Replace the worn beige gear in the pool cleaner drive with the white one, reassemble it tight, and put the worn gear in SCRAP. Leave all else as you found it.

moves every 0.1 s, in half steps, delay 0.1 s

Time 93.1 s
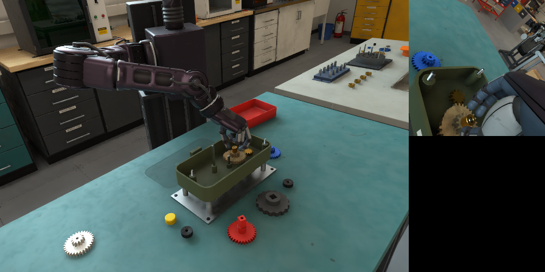C531 R511605415500600500598500480018t513524605i520554606m505554605r492534556l482533550e424545409

Rt500505500i500495500m500495500
Rt500505500i500495500m500495500
Rt500503500i500494500m500495500
Rt500503499i499498499m500499499
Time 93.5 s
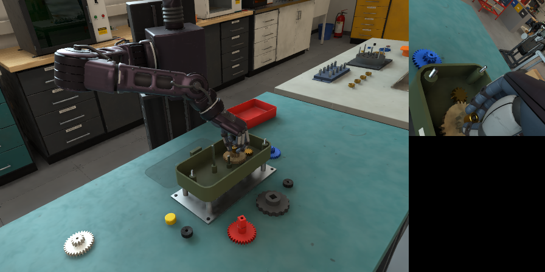C531 R511606415500600500598500480008t513528605i520549606m505549606r492534556l482533550e424545409

R501496502t501508497i499497498m500498498r500500499l500500499
R501470502t501513495i498496497m500496497r500500497l501500498
R504440502500502500500t502512496
R516428506500506500500i499494498l501500498
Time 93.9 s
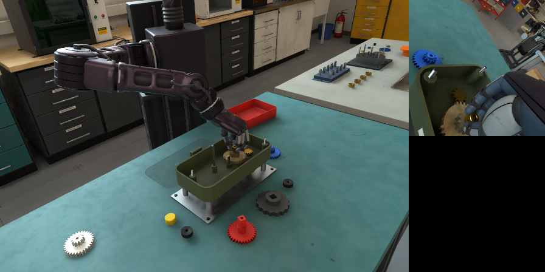C531 R511601415500600500598500480006t512530604i520548605m505549605r492534553l483533549e423542410

R536438510500512500500t501509497r500500498l500500498
R572468513500524500500r500500498l500500498e575464504
R603500516500536500500
R623520520500542500500r500500498l500500498
